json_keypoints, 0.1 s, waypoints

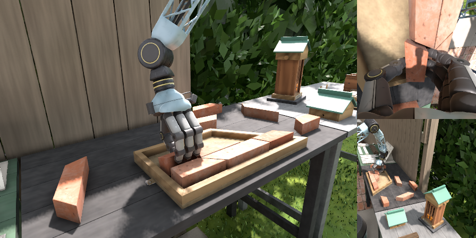R 551 -208 68, -25 27 -93, -60 71 36, 48, tips 0 -37 175, 30 34 178, 0 34 178, -30 34 178. Base. Camera 471 365 363, 13 -94 -33, -99 -13 -4
{"arm": {"points": [580.7, -239.9, 180.1, 571.3, -231.8, 56.0, 530.5, -183.9, 80.7], "thumb": [0.0, -37.1, 175.2], "index": [30.3, 33.6, 178.2], "middle": [0.0, 33.9, 178.0], "ring": [-30.3, 34.1, 178.1]}, "base": [0.0, 0.0, 0.000]}

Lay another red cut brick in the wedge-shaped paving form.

{"arm": {"points": [579.2, -238.2, 178.5, 566.0, -225.4, 56.8, 532.9, -186.7, 76.7], "thumb": [0.0, -38.0, 175.1], "index": [30.3, 34.8, 178.2], "middle": [0.0, 35.1, 178.0], "ring": [-30.3, 35.2, 178.0]}, "base": [0.1, 0.0, 0.000]}
